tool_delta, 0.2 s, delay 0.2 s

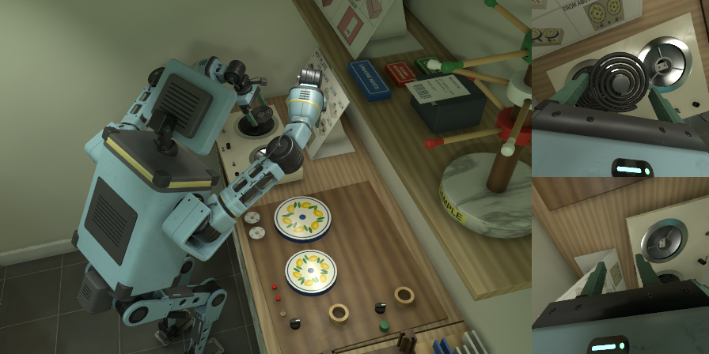R 91 1179 1450, -3 100 4, -97 -2 -23, 52. L -99 1230 1603, 37 93 -1, -32 11 -94, 106. Base. Camera 1420, -4 70 71, 100 6 0

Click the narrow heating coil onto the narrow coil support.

R506496501502504500500 L494501498487483497490 B500500500
